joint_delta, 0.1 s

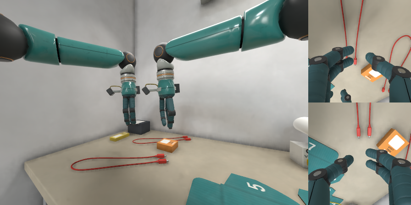R joints 113 28 -77 65 95 -94 48, 558 3 993, 5 -7 -100, 97 23 3, 21, tips 0 -20 146, 12 19 147, -12 19 147. L joints 104 49 -70 71 98 -93 -122, 583 147 993, -2 -8 -100, 97 23 -4, 21, tips 0 19 146, 12 -18 147, -12 -18 146. Torso joints 449. Base. Head 7 0. Camera 194 10 1063, 99 12 0, 12 -99 0

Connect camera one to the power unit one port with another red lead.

R500500500501500500500499t500499500i500500500m500500500 L500500500500500500500499t500500500i500500500m500500500 B500500500
